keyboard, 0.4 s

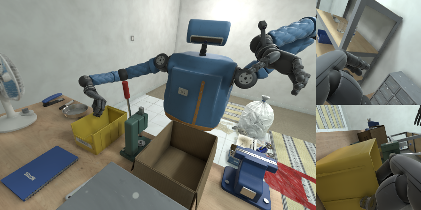R -303 445 699, 1 78 -62, 93 -23 -28, 0, tips 16 38 123, 24 51 125, 6 52 124, -13 51 121. L 334 95 407, -66 45 -60, -67 0 74, 96, tips 17 13 122, 29 -106 124, 6 -107 125, -18 -107 121. Camera 1426, 3 46 89, 100 -7 0

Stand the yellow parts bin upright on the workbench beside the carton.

R> f1 i1 j2 thumb -3 -25 11 index 1 15 7 middle 0 6 2 ring 0 8 3
